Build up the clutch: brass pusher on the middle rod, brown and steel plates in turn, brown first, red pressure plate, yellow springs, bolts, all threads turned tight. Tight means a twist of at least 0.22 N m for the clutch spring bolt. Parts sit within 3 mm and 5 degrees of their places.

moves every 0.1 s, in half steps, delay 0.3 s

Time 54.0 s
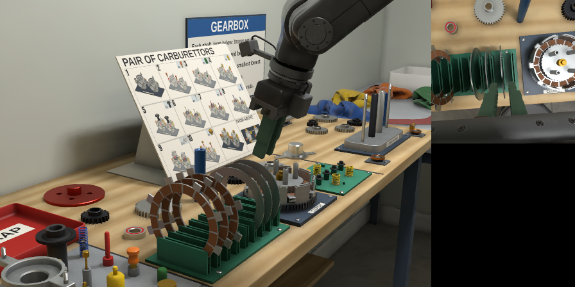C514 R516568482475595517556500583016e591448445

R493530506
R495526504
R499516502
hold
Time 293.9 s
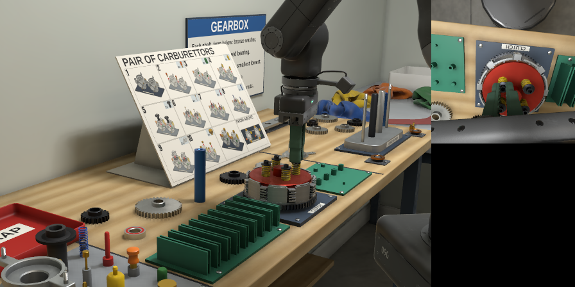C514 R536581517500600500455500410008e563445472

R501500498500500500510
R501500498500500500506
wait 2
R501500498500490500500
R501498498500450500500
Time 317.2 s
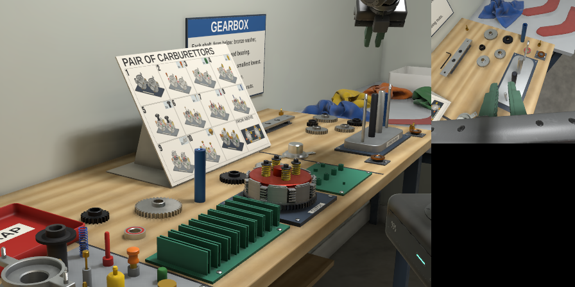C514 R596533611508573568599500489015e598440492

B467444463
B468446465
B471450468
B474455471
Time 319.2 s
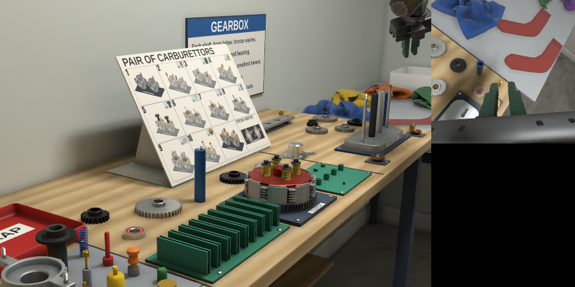C514 R633546666520580556593467515015e633443560

R376548504473438477500
R376548504475438478500
R376546502476434480500
R376546502474432480500
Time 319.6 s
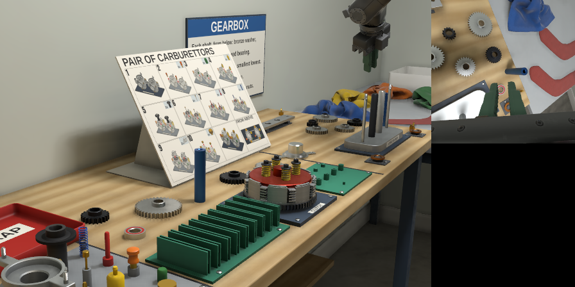C514 R606557668515587547569457559015e620448570

R378546504474430482500
R378546504475428486500
R378546502476426488500
R378546502476424488500
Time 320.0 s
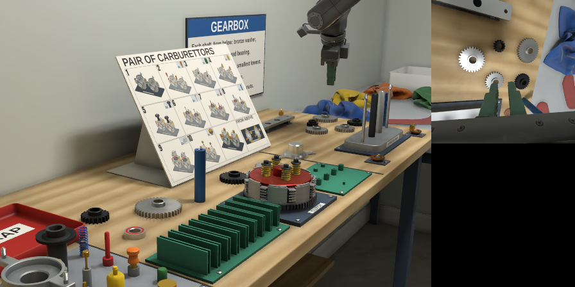C514 R579567669509593535524464590015e606458579

R378546502475422493500
R378544502476420495500
R380544503478420496500
R386544501479424498500
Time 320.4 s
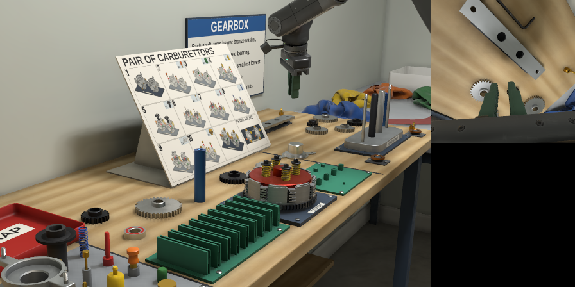C514 R551578670503598520469482593015e591471588

R419540500483442499500
R452534499492464500500
R480520502496484501500
R496510499
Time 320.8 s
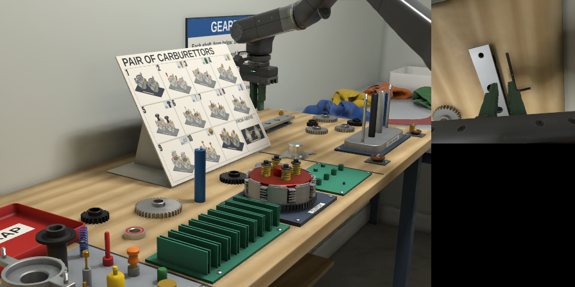C514 R526588670500600503422499563015e576494596

R502504499
hold
hold
hold
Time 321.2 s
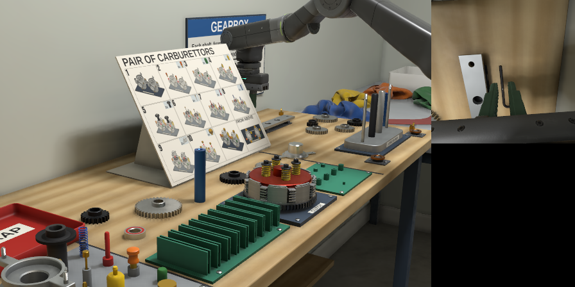C514 R522593670500600499416501554015e571504598

hold
R503496497
R505496496
hold
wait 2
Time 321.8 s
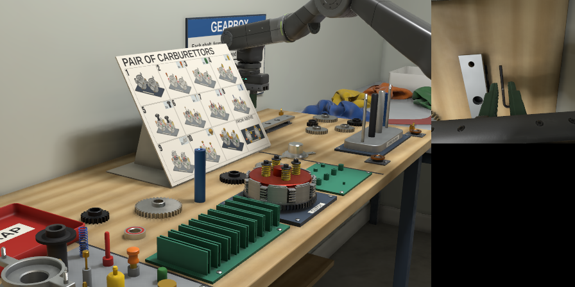C514 R522593671500600500416500554015e571504598

R502500499
R504504499
R504514501
R504522501
R504530499
R503532497
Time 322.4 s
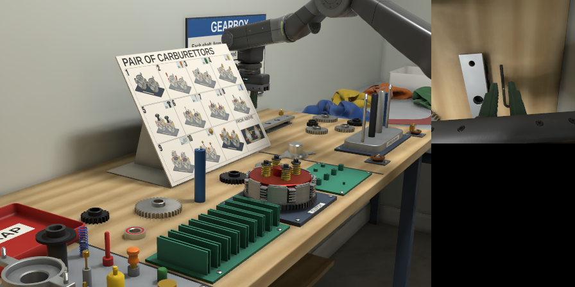C514 R522594671500600500416500554015e572504598

R501526498
R501516498
R501508498
hold
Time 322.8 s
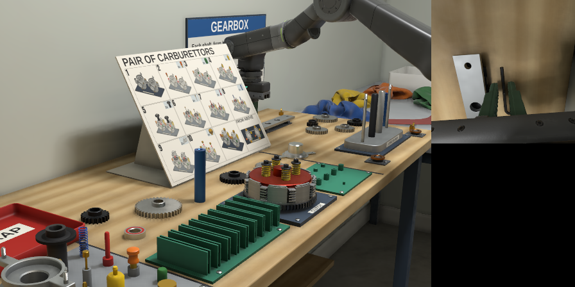C514 R523600671500600500416501554015e571507599

hold
R501498498502500499485
hold
hold
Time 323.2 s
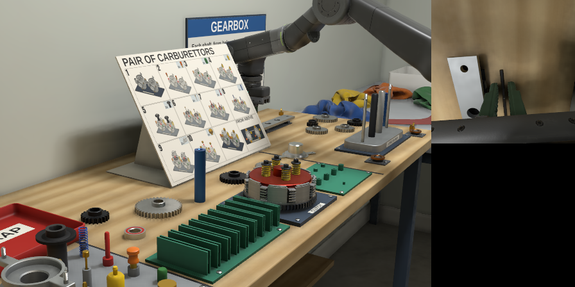C514 R523603671500600500416500554014e571508600

hold
hold
hold
hold
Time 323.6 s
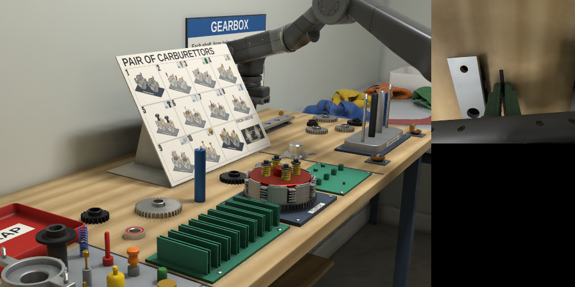C514 R523603671500600500416500554004e570508599

hold
R501480498
R501458498498502501500
R499420496490506503500
R496396487482508501500
R496408451476512496500
R496440412471514494500
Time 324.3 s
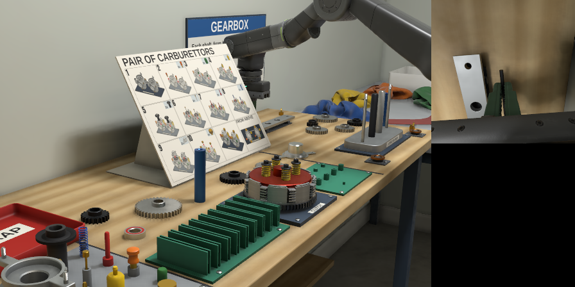C514 R523597671500600499417501555004e571506599

R495460387469514494500
R497470380469514492500
R496474376468514490500
R496478376468514490500
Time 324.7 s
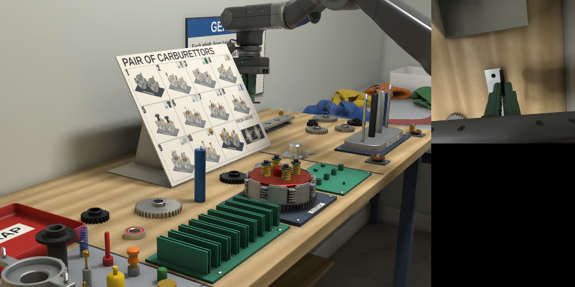C514 R522580658501598480422513561004e573499597

R496478378468514490500
R497478380471514492500
R495478381471514492500
R495480381468514490500
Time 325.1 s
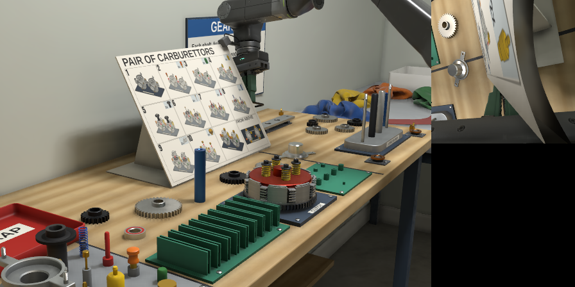C514 R521575632504591458430533564004e573489589

R496482383468514490500
R496482385468514490500
R496482385470512490500
R496484385471510487500
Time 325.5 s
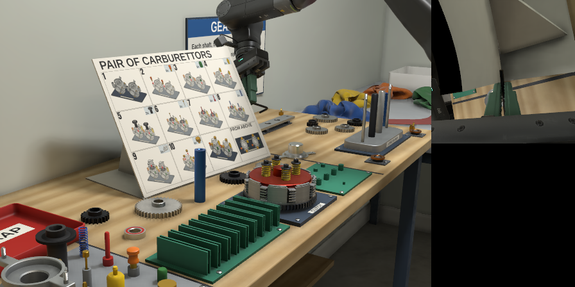C514 R519571607505579439440551561004e573482582

R496488383470510484500
R496490383472508481500
R496490385473506479500
R496492385473504479500
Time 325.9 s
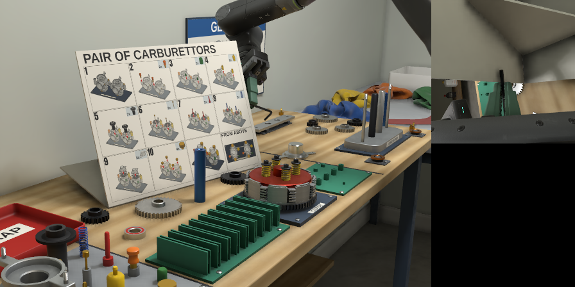C514 R518567582505563422451569553004e573477575

R496494385473504479500
R496494383473506479500
R496494385473506479500
R496496385473504479500
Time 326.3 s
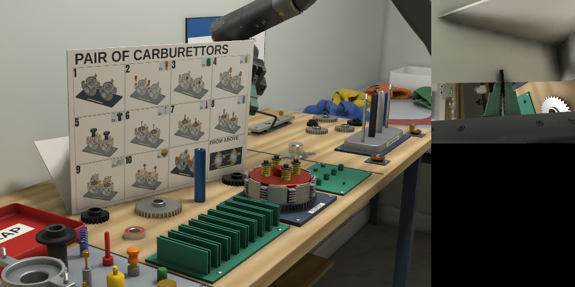C514 R517566557510545411465585539004e569477568

R496498385471504479500
R497500387471506479500
R499502388473506479500
R499504396476504480500
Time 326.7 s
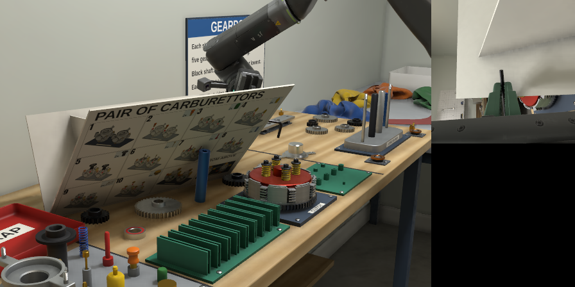C514 R516565532512524404482596521004e563478560

R499512425484504486500
R501520458490502493500
R501518483
R501510496
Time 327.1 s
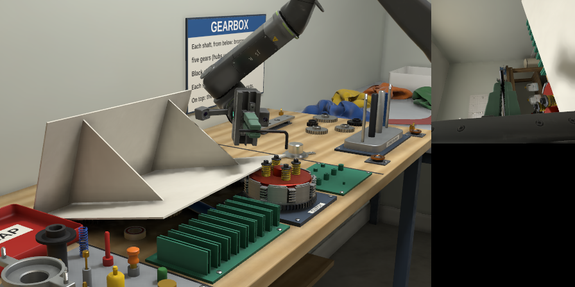C514 R515566509511503401497600503004e557483551

hold
hold
R502500499
hold
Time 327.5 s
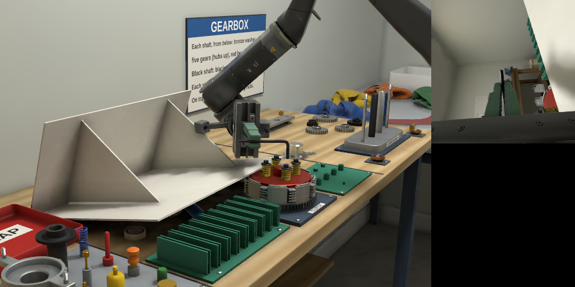C514 R515569505510500401499600500004e554487549

hold
hold
R502498501
R502500501
R502500501
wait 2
R502502499
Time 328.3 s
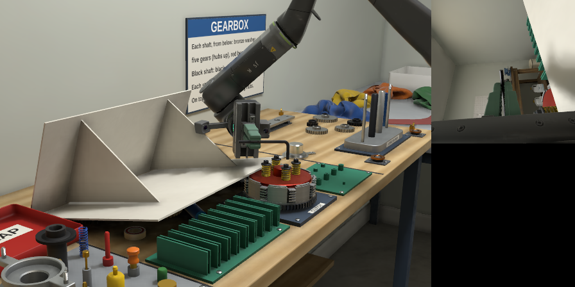C514 R515569505510500401499600500004e554487549

R500506500499500498500
R500512500
R501516502
R501512504500504500500
R500508506500510500500
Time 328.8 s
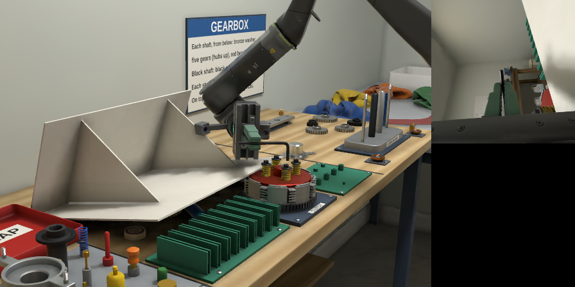C514 R515570506510500401500600500004e553488549

R502506506502510501500
R503504503503508503500
hold
hold
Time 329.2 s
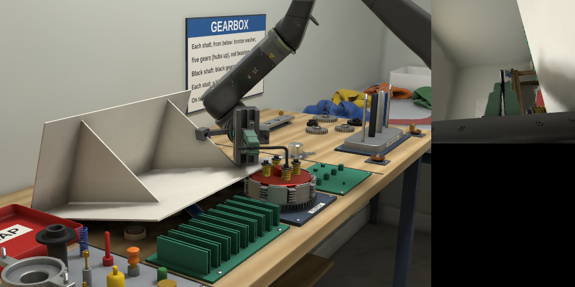C514 R515573506507499400501600499004e552489551

hold
R502500499505500503500
R502496499512500505500
R503490497521500507500
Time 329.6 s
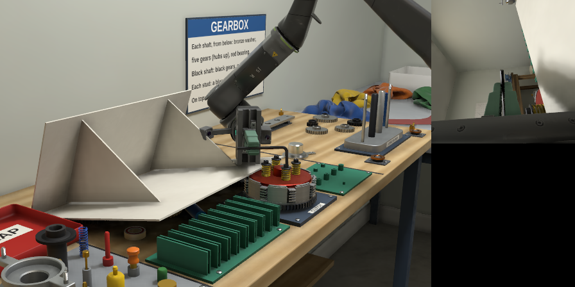C514 R515573507504500400501600500004e553488551

R503486497524498505500
R503488495518494503500
R500492494509490502500
R500496494502490501500
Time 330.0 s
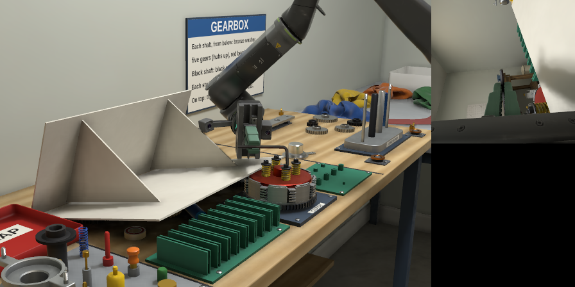C514 R515571507504510401498599510004e556484550

hold
R504498499500498500500
hold
hold
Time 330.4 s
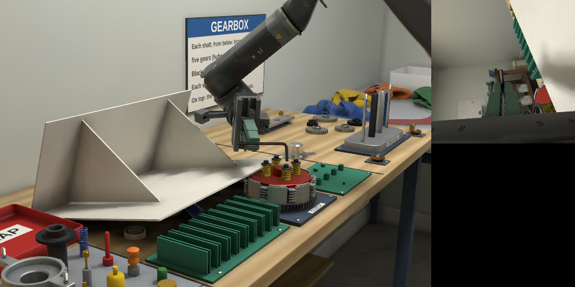C514 R515570506510516402496599516004e557481547

hold
R502500499506500500500
R502500499515502502500
R502500499523502502500
R502502499532504501500
R502504499536504502500
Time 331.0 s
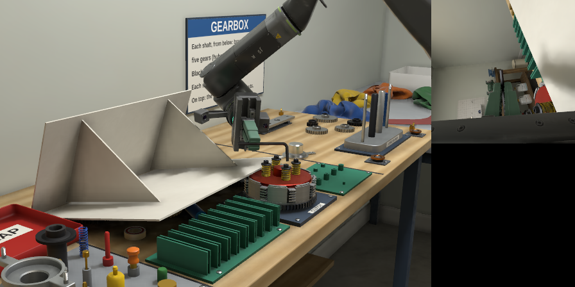C514 R515570506510518402496598518004e558480546

R502504499536504502500
R502508499530504502500
R502510499521504502500
R501508504513506501500
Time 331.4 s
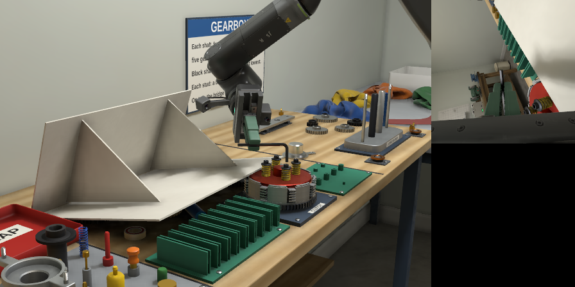C514 R515571506508539408495592539004e564472542

R500506506504510501500
R502504506501510502500
R501504504501506502500
hold
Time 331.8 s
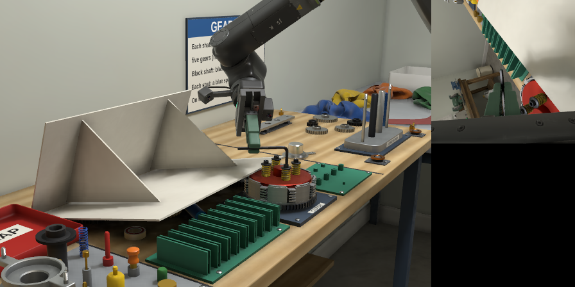C514 R515573506504554416497584554004e568467538

R502502501
R502502501
hold
hold
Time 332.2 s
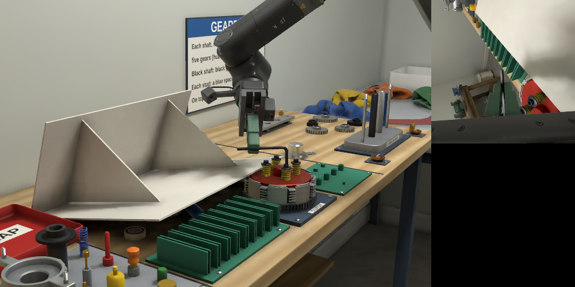C514 R515573507500554416500584554004e569466539

R502498501503500503500
R502492499504500505500
R503486497504496505500
R503486495501492504500
R503490495501490502500
R503496495501492502500
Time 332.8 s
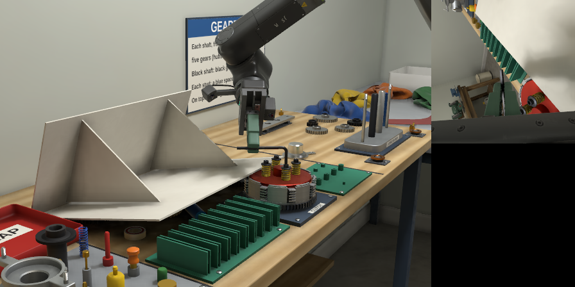C514 R514573507499555416499584555004e570465539

R501498498
hold
hold
R502500499499500498500
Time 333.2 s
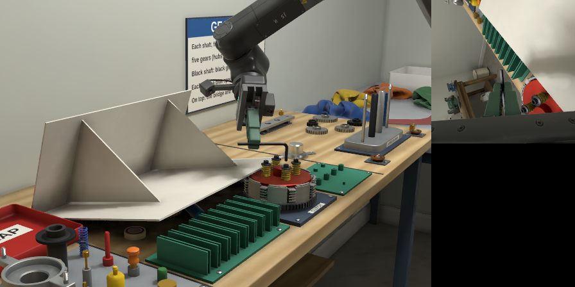C514 R515571506503556417493583556004e571465537

R502502499
R502508499499500498500
R502510499498502499500
R501510502498506499500
R502508506500510500500
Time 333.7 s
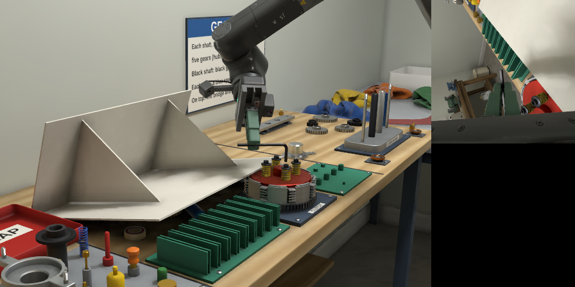C514 R515571506503556417493583555004e570465537

R502504506500510500500
R501500504500508500500
hold
hold
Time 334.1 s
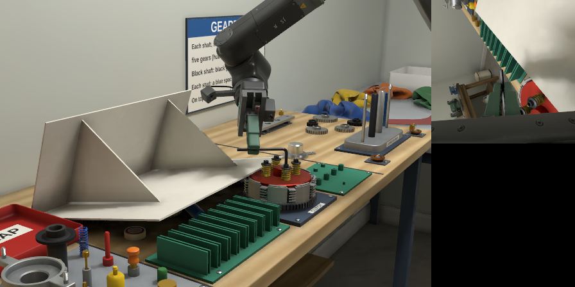C514 R515573506499555416497584555004e569466538

hold
R502498499501498502500
R502498499499494502500
R503498497499494502500
R501500498498494501515
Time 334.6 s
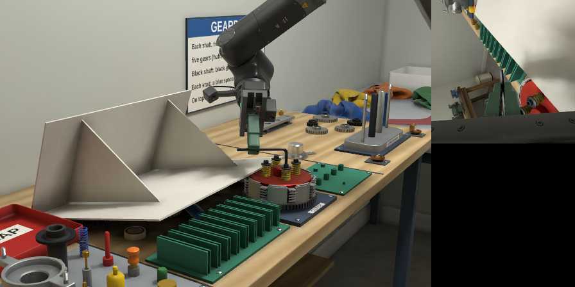C514 R515574507498555416499584555004e570465539

hold
R502500499
hold
hold
